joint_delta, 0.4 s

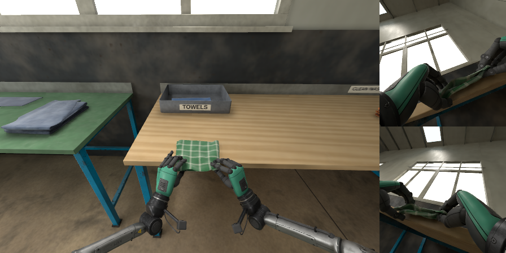R joints 54 42 -85 76 61 67 1, 591 -96 12, 75 66 -7, 8 1 100, 0, tips 15 37 125, 22 51 126, 5 51 126, -13 47 122, -28 49 109. L joints 44 31 -72 81 -109 -57 153, 603 27 11, 89 -44 -13, -14 0 -99, 31, tips 15 -10 125, 21 -56 126, 4 -56 125, -12 -54 122, -28 -90 109. Torso joints 179. Base. Head 0 20. Camera 187 0 444, 85 0 -53, 0 -100 0

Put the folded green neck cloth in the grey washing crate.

Rt505540478i496476488m500487493r500499500l500500500 L498504501509502501495492t500500500i500508500m500508500r500508500l500500500 B500500500 E500500
